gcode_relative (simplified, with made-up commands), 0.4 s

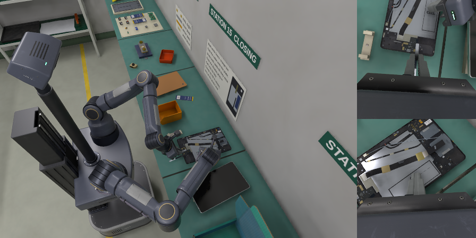R 595 -162 820, 32 52 -79, 86 -52 0, 0. L 427 -139 868, 54 5 -84, 10 -100 0, 7. Base. Camera 248 -677 1897, 19 58 -80, 95 -32 -1

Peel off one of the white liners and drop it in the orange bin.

T1 G91 G1 X0.0 Y0.0 Z0.0 A0.0 B0.0 C0.0 S0.1
T2 G91 G1 X6.0 Y63.3 Z32.7 A0.0 B-0.1 C-0.2 S7.7
